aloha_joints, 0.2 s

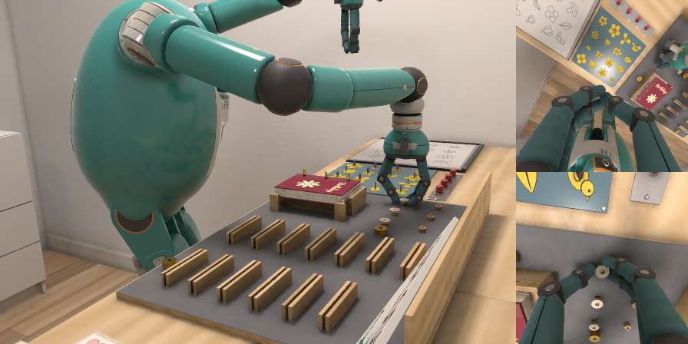R joints 63 53 -53 80 73 -87 59, 526 -284 30, 0 -1 -100, 92 -38 0, 12, tips 0 -18 145, 12 8 147, -12 14 147. L joints 113 31 -66 74 -77 103 -21, 468 -18 336, 0 0 -100, -1 -100 0, 0, tips 0 5 145, 12 -3 146, -12 -3 146. Torso joints 479. Base. Camera 208 -1293 375, 1 97 -26, 100 -2 -5
[1.972, 0.539, -1.161, 1.288, -1.339, 1.806, -0.366, 0.00, 0.000, 0.005, 0.145, 0.012, -0.003, 0.146, -0.012, -0.003, 0.146, 1.099, 0.924, -0.932, 1.395, 1.273, -1.527, 1.025, 0.09, 0.000, -0.018, 0.145, 0.012, 0.008, 0.147, -0.012, 0.014, 0.147, 0.479, 0.000, 0.000, 0.000]

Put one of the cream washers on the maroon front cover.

[1.972, 0.539, -1.160, 1.288, -1.340, 1.806, -0.366, 0.00, 0.000, 0.004, 0.144, 0.012, -0.002, 0.146, -0.012, -0.002, 0.146, 1.099, 0.924, -0.932, 1.395, 1.274, -1.527, 1.025, 0.00, 0.000, -0.009, 0.143, 0.012, 0.006, 0.145, -0.012, 0.006, 0.145, 0.479, 0.000, 0.000, 0.000]
